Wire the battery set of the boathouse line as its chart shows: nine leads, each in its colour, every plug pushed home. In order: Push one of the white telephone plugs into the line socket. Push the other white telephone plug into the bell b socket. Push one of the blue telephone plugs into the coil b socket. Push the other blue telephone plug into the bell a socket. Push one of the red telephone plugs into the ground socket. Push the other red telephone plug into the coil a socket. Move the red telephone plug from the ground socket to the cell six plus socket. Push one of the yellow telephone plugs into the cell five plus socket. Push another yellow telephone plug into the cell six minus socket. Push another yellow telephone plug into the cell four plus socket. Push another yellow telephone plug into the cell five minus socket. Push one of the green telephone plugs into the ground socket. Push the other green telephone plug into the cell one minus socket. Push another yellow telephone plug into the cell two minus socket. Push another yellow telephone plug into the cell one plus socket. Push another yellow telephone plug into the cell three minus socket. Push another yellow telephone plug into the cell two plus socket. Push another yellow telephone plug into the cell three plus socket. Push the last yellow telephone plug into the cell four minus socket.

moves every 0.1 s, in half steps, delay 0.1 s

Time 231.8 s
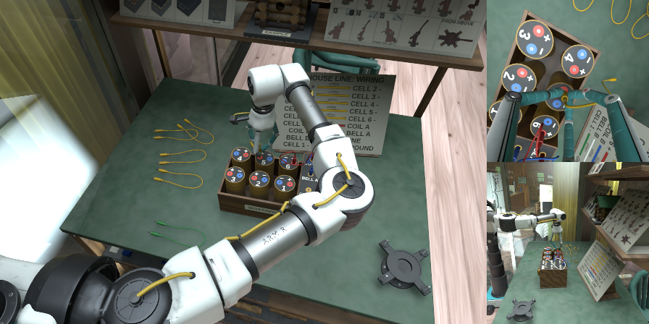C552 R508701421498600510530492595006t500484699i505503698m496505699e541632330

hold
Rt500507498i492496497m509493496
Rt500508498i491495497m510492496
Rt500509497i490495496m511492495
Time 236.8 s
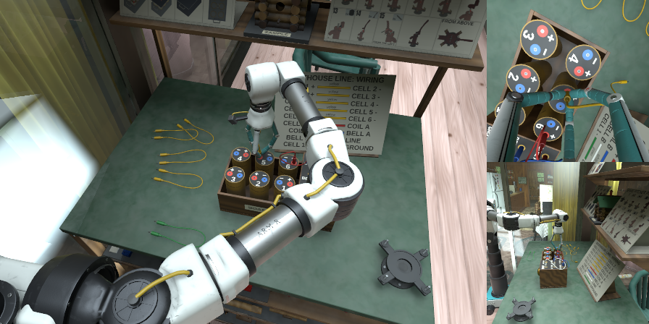C552 R508703419500600500530500595006t500490697i508504698m496507698e538631335

R501524499i471487486
R501526499t500517493
Rt500518493i472485486m523481487
hold
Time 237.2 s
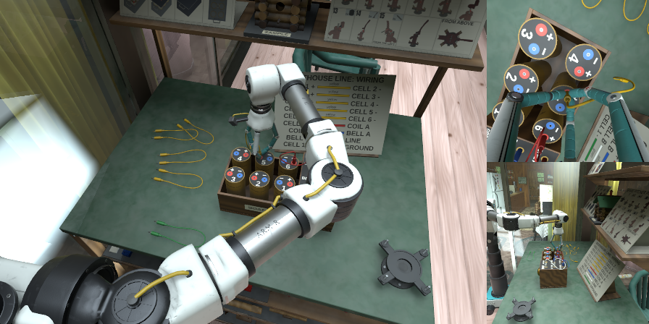C552 R508705419500600500530500595006t500490697i509503698m497507697e538631335

R500518497
hold
hold
hold
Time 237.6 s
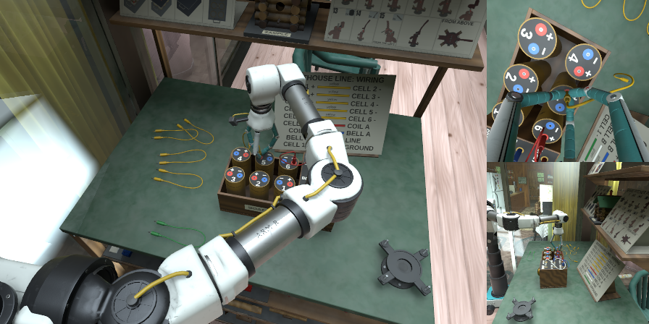C552 R508705420500600500530500595006t500489697i509503698m497507697e538632335

hold
hold
R498508496t500517494i474488488m521483489
R498498496t500509497i485494494m510490495
R498498496t500498501i500502499m495498500
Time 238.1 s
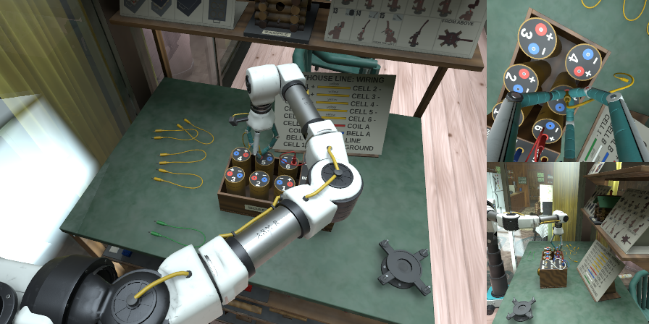C552 R508705420500600500530500595006t500489697i509503698m496507697e538631335

R498494496t500493502i506506501m489502502
R498470496t500493502m488502502
R499440499t500495502i506505502m491502502
R496400502503504500500t500499501i502501501m497501501
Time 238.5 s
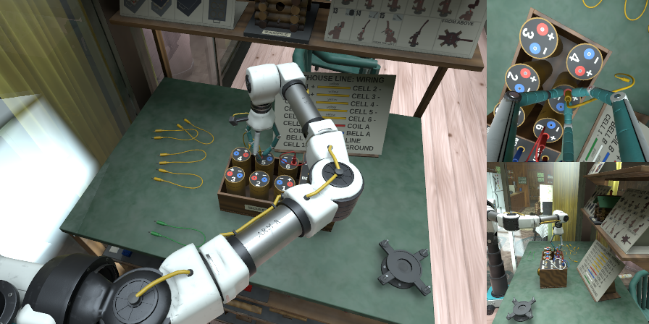C552 R509704419500600499530501595019t500483699i514508699m487508699e538631335

R493380507503512500500m501500500
R490388529506540500500i499499500
R485416552507570501500
R482456570510594501500
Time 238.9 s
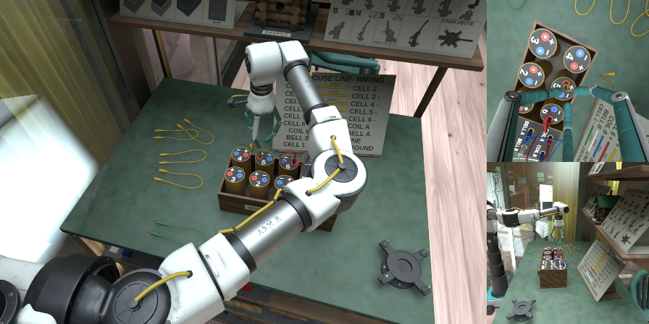C552 R508686421500600502537499593023t500482700i516509700m485509700e537624336

R481484580511604502500
R481500580513608504500
R481506580513608506500
R481508580515608508500
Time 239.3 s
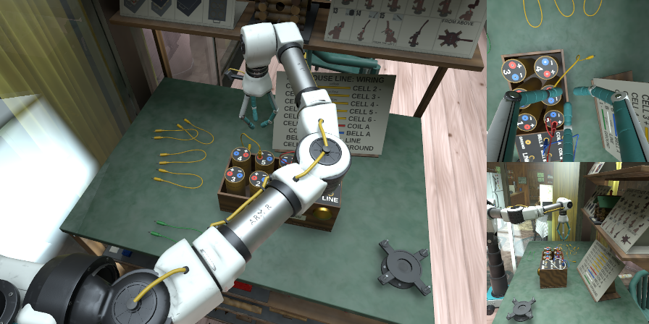C552 R506681434500600507581496559023t500482700i515508700m485509700e530622344

R481508580515608511500
R481508580516608512500
R482508579518606513500
R481512574516606515500
